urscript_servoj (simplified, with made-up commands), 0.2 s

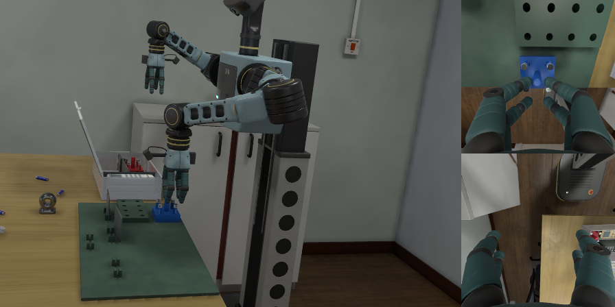R joints 112 109 -83 130 -77 115 114, 272 -419 272, 0 0 -100, 0 100 0, 112, tips 19 -66 131, 19 66 131, -19 66 131, -19 -66 131. L joints 108 84 -128 138 -104 75 -36, 317 282 72, 0 0 -100, -2 -100 0, 17, tips 19 17 131, 19 -17 131, -19 -17 131, -19 16 131. Torso joints 639. Base. Camera 623 1634 525, -31 -92 -23, -95 29 10
right: servoj([1.9532, 1.8983, -1.4543, 2.2744, -1.3415, 2.0134, 1.9914])
right: rq_move(0)
right: set_thumb([0.019, -0.066, 0.131])
right: set_index([0.019, 0.066, 0.131])
right: set_middle([-0.019, 0.066, 0.131])
right: set_ring([-0.019, -0.066, 0.131])
left: servoj([1.8888, 1.4600, -2.2354, 2.4003, -1.8103, 1.3082, -0.6297])
left: rq_move(216)
left: set_thumb([0.019, 0.017, 0.131])
left: set_index([0.019, -0.017, 0.131])
left: set_middle([-0.019, -0.017, 0.131])
left: set_ring([-0.019, 0.016, 0.131])
set_torso([0.639])
set_base([0.000, 0.000, 0.0000])

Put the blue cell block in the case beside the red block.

left: servoj([1.8745, 1.4568, -2.2434, 2.3949, -1.8275, 1.2908, -0.6272])
left: set_middle([-0.019, -0.016, 0.131])
set_base([0.000, 0.000, -0.0003])
